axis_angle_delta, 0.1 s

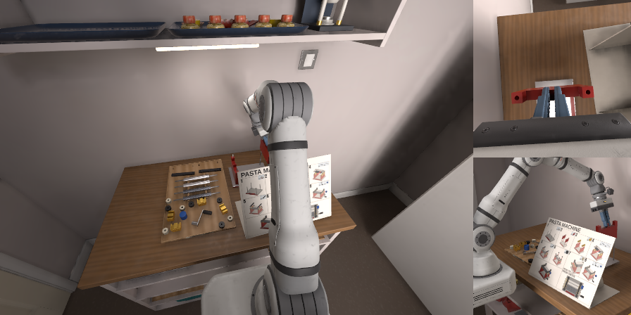R 660 -142 1090, 0 -38 -93, -100 -2 0, 8. Base. Camera 7 135 1608, 73 -14 -67, -18 -98 0

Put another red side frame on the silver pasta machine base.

position: -0.1 0.0 -0.4; rotation: -0.79 0.11 0.60 0.1; gripper: 0.0
base: 0.0 0.0 0.0
